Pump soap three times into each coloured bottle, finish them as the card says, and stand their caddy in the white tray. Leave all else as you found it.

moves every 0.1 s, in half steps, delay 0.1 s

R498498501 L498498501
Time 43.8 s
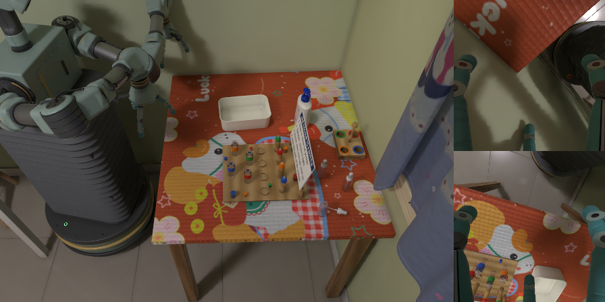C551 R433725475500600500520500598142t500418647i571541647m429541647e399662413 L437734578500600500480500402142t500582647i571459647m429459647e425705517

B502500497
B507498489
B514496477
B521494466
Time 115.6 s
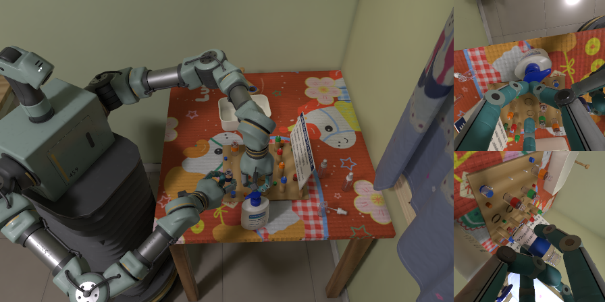C551 R499735410545551573534414538028t500528602i519505651m482504650e420718323 L523722398503600496407501463037t500506648i506495648m443467647e491667465

R498534411459536558500 L496500501502504501500m504503500
R503544422460532554500 Lm504503500
R513538448469524541500 Lm504503500
R521526473478514525500 Lm504502500
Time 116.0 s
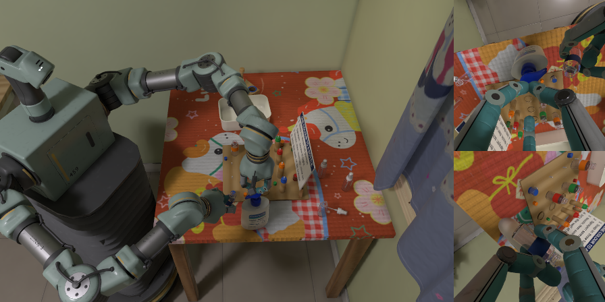C551 R499742392534581548571445544028t500528602i519505651m482504650e424700322 L522722398500600500405500468033t500506648i506495648m448470647e490666461

R519510492489508512500 Lm504502500
Lt500498499i498502498m505502500
Lm504502500
Lm504503500
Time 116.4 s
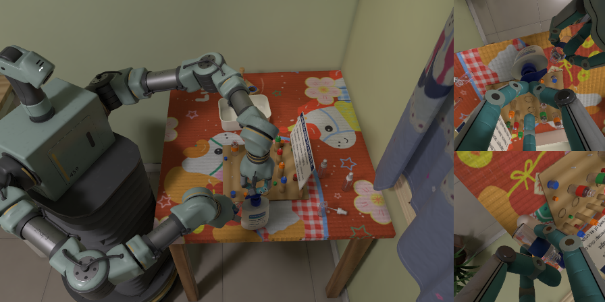C551 R502745389529587540577454544028t500528602i519505651m482504650e426698326 L522723398500600500405500468030t500506648i506495648m452472647e490666461

Lm504503500
Lm504503500
Lm504502500
L496498501m505502500
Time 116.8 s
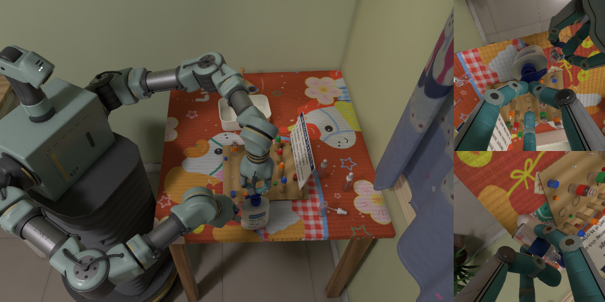C551 R502745389530587540577454544028t500528602i519505651m482504650e426697326 L522722398500600500405500468026t500506648i506495648m457475647e490666461

R498500501 L497500503m505502500
Lm504502500
Lm504503500
R498498501 Lm504503500
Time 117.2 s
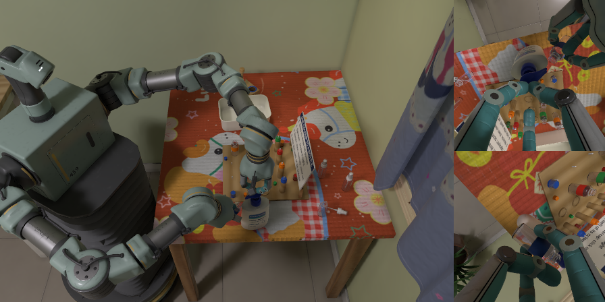C551 R502745389530587540577454544028t500528602i519505651m482504650e427698326 L522723398500600500405500468023t500506648i506495648m462478647e490667461

L498498501m504503500
Lm504502500
Lm504502500
Lm505502500
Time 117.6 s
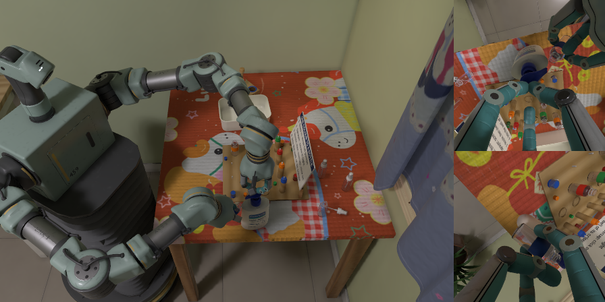C551 R502745389530587540577454544028t500528602i519505651m482504650e427698326 L522723398500600500405500468020t500506648i506495648m465480647e490667461

Lm504502500
Lm504503500
Lm504503500
Lm504503500
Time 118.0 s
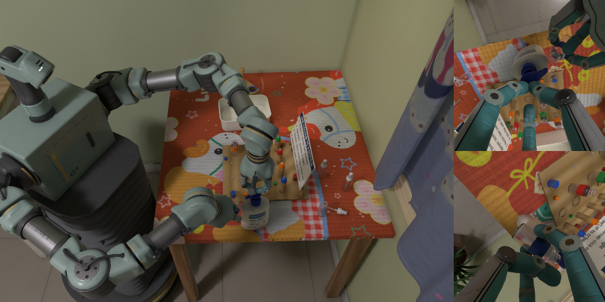C551 R502745389530587540577454544028t500528602i519505651m482504650e427698326 L522723398500600500405500468016t500506648i506495648m470483647e490667461

Lm505502500
Lm505502500
Lm505502500
R498496501498498501500 L496498501m504503500
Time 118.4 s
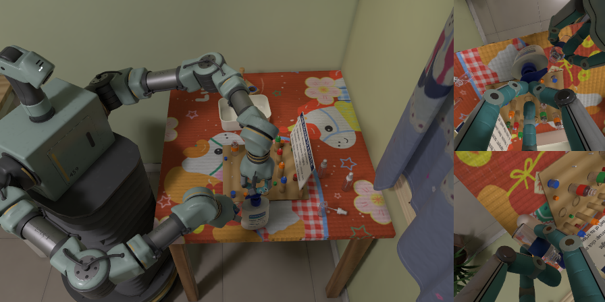C551 R502745390530587540577454544028t500528602i519505651m482504650e427698326 L522723398500600500405500468013t500506648i506495648m475485647e490667461

R505494503495498506500 L496506501m504503500
R510492505491496511500 L497516503m504503500
R513490509490496516500 L499522502m504503500
R513490509490496516500 L499522504m505502500
